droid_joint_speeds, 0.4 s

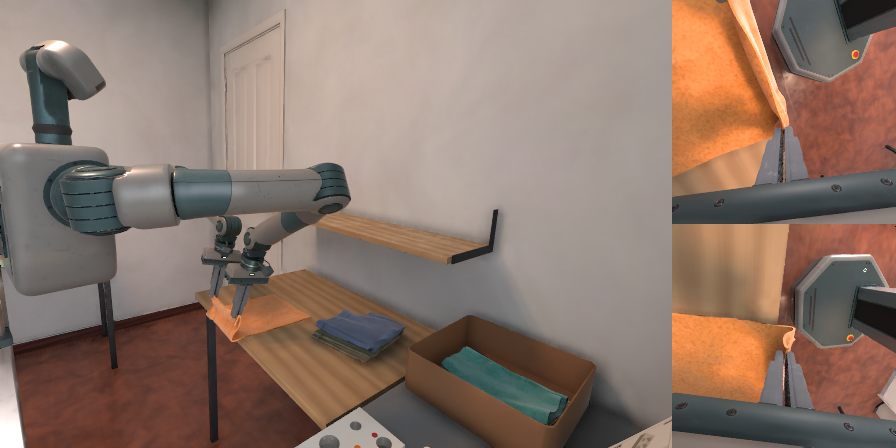R joints 97 30 -125 120 89 -46 5, 444 -83 79, -15 24 -96, -97 17 19, 4. L joints 91 21 -115 111 89 -78 158, 475 106 80, -14 19 -97, -92 34 19, 4. Torso joints 684. Base. Camera -103 -936 564, 75 63 -19, 65 -76 4

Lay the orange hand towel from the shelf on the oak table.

[-0.14, 0.01, 0.04, -0.14, -0.34, -0.04, 0.06, 0.97, -0.07, -0.05, -0.06, -0.15, -0.28, 0.11, 0.03, 0.97, 0.001, 0.000, 0.000, 0.000]
